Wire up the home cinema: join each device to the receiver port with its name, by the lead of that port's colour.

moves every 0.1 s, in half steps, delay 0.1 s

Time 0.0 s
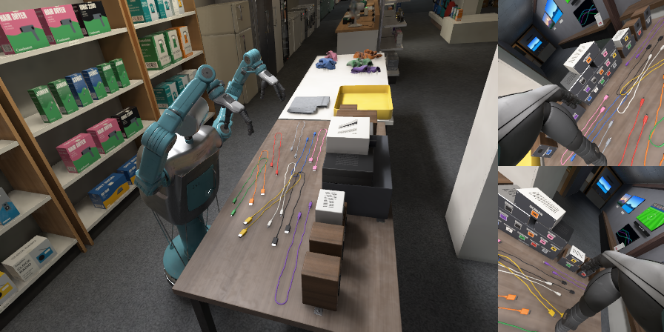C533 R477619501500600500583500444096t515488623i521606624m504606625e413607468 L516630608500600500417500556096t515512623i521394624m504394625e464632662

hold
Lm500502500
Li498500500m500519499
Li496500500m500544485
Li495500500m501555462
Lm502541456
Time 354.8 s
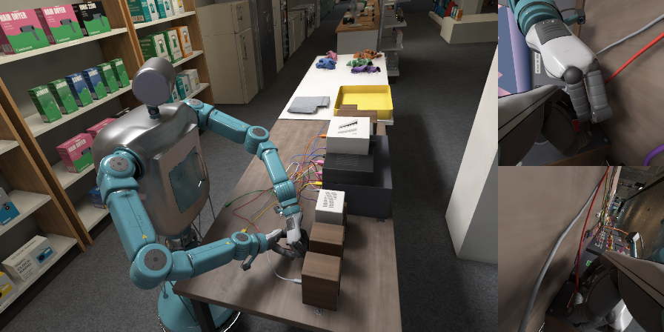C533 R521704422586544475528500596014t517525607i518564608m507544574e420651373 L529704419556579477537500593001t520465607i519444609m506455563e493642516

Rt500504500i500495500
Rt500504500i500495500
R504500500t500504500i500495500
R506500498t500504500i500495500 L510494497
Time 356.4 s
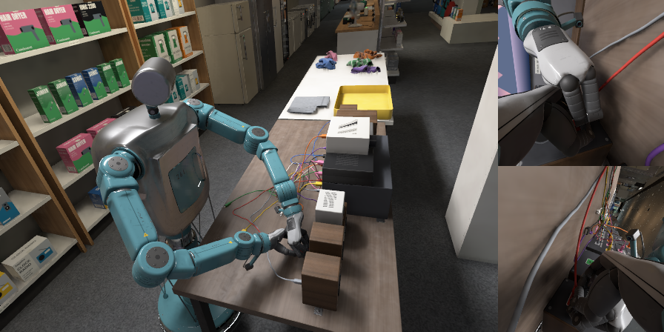C533 R522703422586544476527500596000t517537607i519551608m507544570e422650373 L530704419556579477538500593001t522465607i519444608m506455563e493642515

Rm500500497
R512502495
R515502493m500500497
hold
R515500493498502498500m500500497
hold
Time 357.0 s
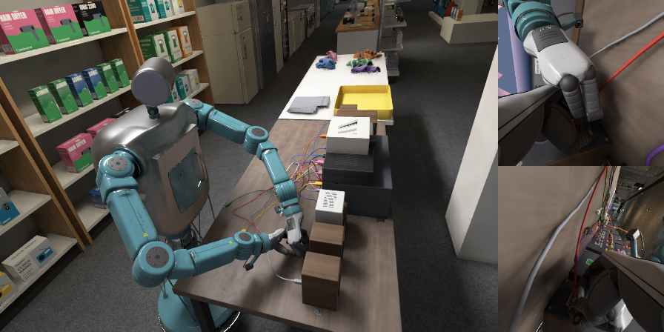C533 R523703422586545476527500596000t517537607i519552608m507544565e422650373 L530704419556579477538500593001t522465607i519444608m506455563e493642515

hold
R519500492 L516494495
R523500490
hold
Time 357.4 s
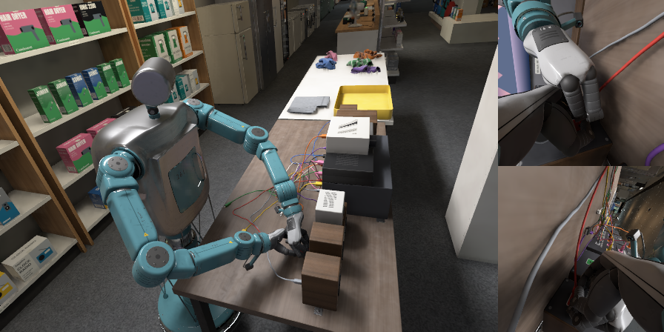C533 R523703422586544475527501596000t517537607i519552608m507544563e422650373 L530704419556579477538500593001t522466607i519444608m506455563e493642515

hold
R523498490 L516492495
R523496490
R523494488 L518490495
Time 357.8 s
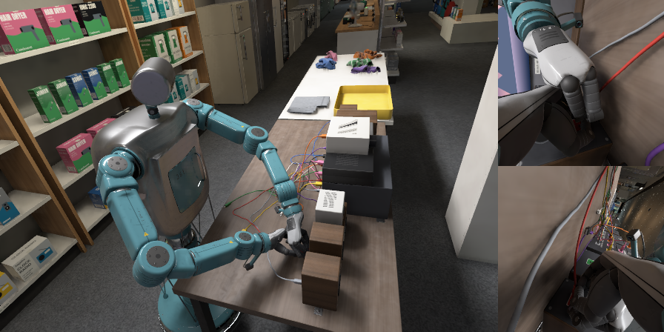C533 R523703422586544475527501596000t518538606i519550607m507544563e422650373 L530704419556579477538500592001t522466607i519444608m506455563e493642515

R514502497t504527480i506478480m499501499
hold
Rm500501500
Rt503524482i505480482
Ri505480483
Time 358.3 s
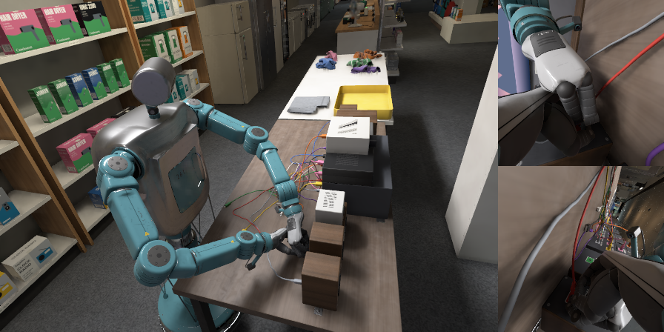C533 R524702421587544475527501596000t518540605i520549607m507545563e423650373 L530704419556580477538500592001t523465607i519444608m506455563e493641515

Ri505480482m500500501
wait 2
R515500493t503525481
R519500490
Rt504525481i506479481
Rt504526480i506478480
hold
R519500490i506479481
hold
R521500490
R523500490
Ri506478480
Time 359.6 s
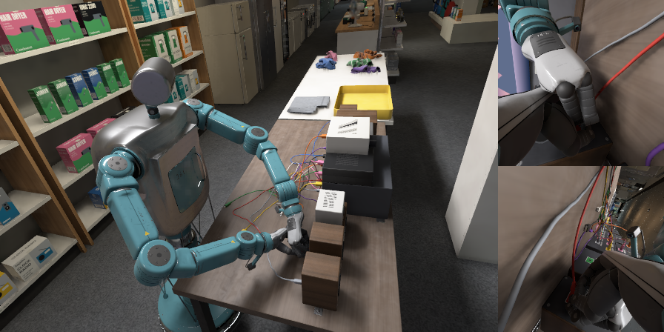C533 R524702421586544476527500596000t518540605i520549606m507545563e423650373 L530704419556580477538500592001t523465607i519444608m506455563e493642515

R523500488
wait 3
R525498488 L518488495
hold
R525496488
hold
hold
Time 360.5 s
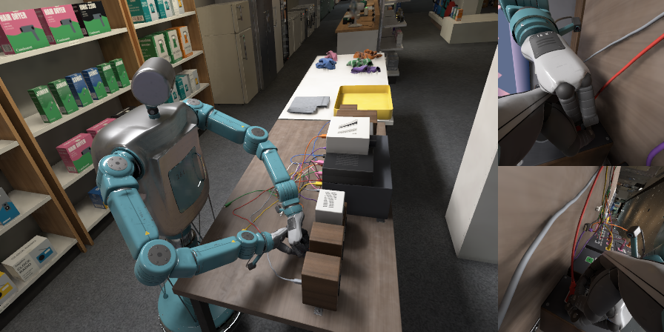C533 R525701421587544476527501596000t518540605i520549607m506545563e423649373 L530703419556580477538500592001t523465607i519444608m506455563e493641515

Rt503524482i505480482
Rt503522484i505481484
Rm500500501
hold
L512496497
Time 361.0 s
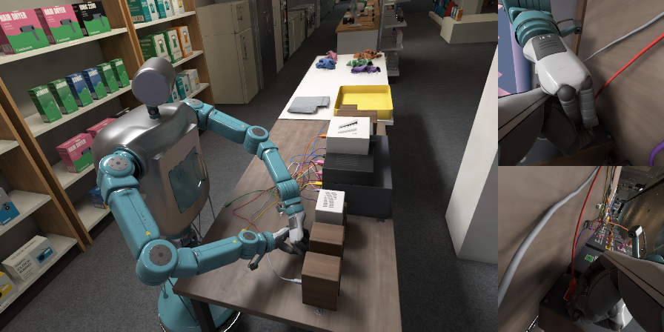C533 R527701421587543476527501596000t518540606i520549607m506545563e424650374 L531703418555580477538500592001t523465607i519444608m506455563e493641515

R513504493t503523483 L516496495
R517504491i505481483 L517496493
L520496494
hold
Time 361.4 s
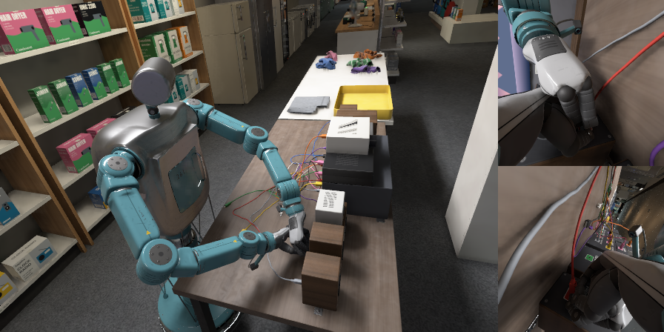C533 R527701421587543475527501596000t518540606i520549607m506545563e424650374 L531703418555580477539500592001t521465607i519444608m506455562e492641514

hold
hold
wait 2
R507504493 L514496495
R502504496t502518489i503486488m500500502 L510496497
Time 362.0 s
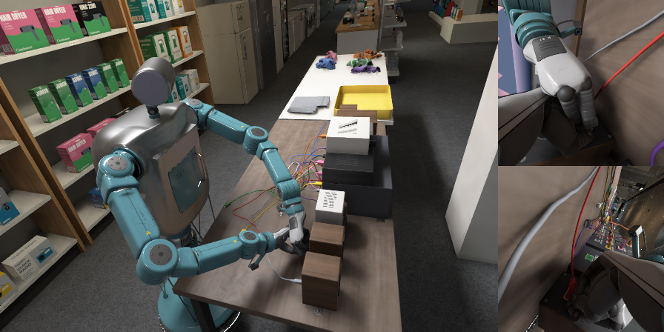C533 R527701421587542475527501596000t518540606i520549607m506545563e424650374 L531703418555580476539500592001t521465607i519444608m506455562e492641514

R502504496t499499499i499505499m500500504 Lt501473478
Rt497480504i496525503m500499509
Rt496475504i496529503m500499505
R502500498t497472503i496525503m500500504
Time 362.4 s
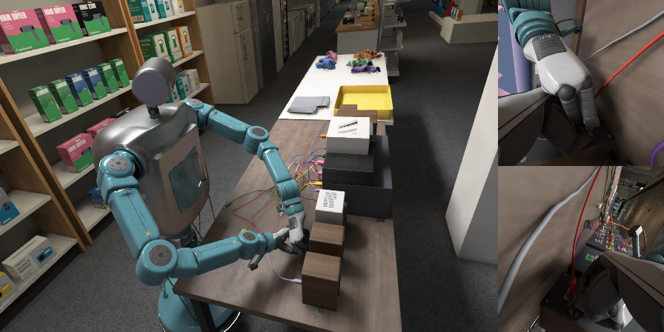C533 R526701421587543475527501596000t517538605i519556607m506544567e424650374 L531703418556580476538500592001t521465607i519444608m506455562e493641515

R486494495t498474501i499511500m500500504e495484486
R468486497t499476500m500501505e484478477
R455482512t498485498m500501505e478480476
R451482516t500500499m500501504e476484478
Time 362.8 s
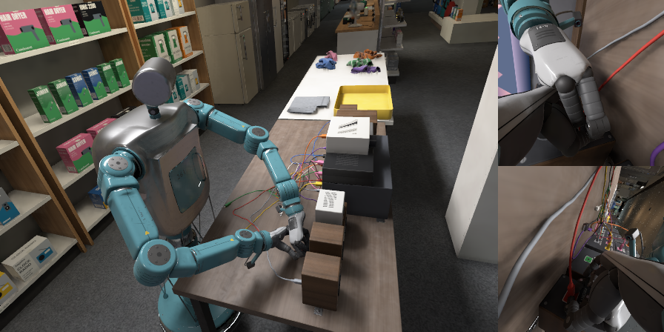C533 R523700422586543474528501596039t515508609i516580610m506543573e423648372 L531703418556579477538500593001t521465607i519444608m506455562e493641515

R449482510t501508500e472484478
R450484500t501509500m500500499e466484477 L510496497
R455484486e460484475
R460486471t500503500m500499498e456484474
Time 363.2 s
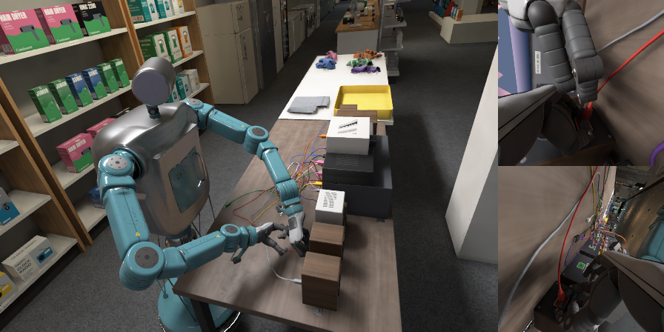C533 R512695424586543474528501596036t515511609i516580609m506544577e417644367 L531703418556579477538500592001t521465607i519444608m506455562e493641515

R465488463e456484476
R473492464m500500499
R486496477
hold
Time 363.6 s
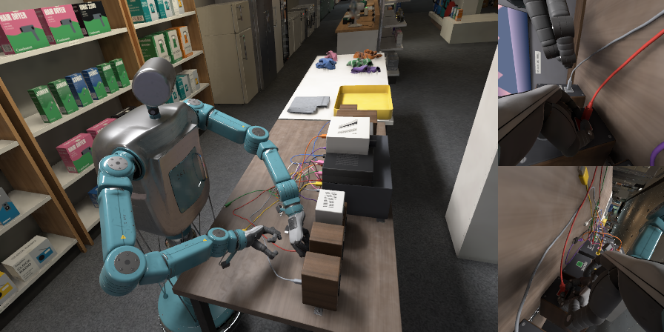C533 R504693417586543475528501596033t515514609i516580609m506543575e408641362 L531703418556579477538500593001t521465607i519444608m506455562e493641515

hold
hold
hold
R513510513502500500500t501503498i501497498 L506496500
R526518526t501505498i501494498 L504498500
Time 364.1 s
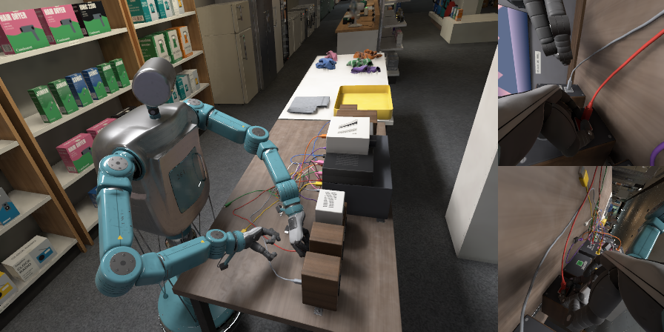C533 R503692416586543475528501596033t515514609i516580609m506544574e407641361 L531703418556579477538500592001t521465607i519444608m506455562e493641515

R537524533 L502498500
R541526531t500503499i500495500
R542530521t500505499i500495500
R543530507t501504500i501495500
